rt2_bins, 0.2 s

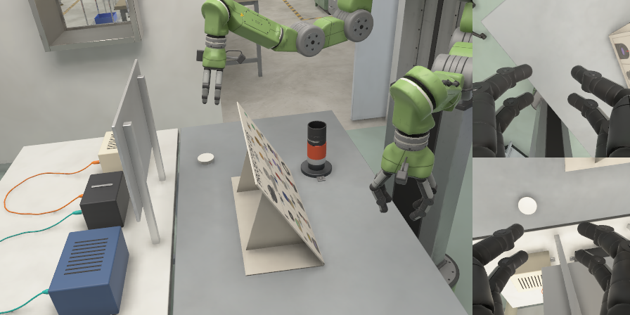R 578 -314 1112, 21 -2 -98, 57 81 11, 59, tips 18 -37 146, 18 37 146, -18 37 147, -18 -37 147. L 539 338 1052, -1 0 -100, 43 -90 0, 42, tips 18 29 147, 18 -29 147, -18 -29 146, -18 29 147. Base. Camera 1182 727 1625, -46 -72 -53, -81 58 -8

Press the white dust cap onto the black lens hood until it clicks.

0 133 105 94 129 137 127 138 128 128 128 128 128 128 128 128 128 128 128 128 128 128 128 128 128 128 170 128 128 128 128 128 128 128 128 128 128 128 128 128 128 128
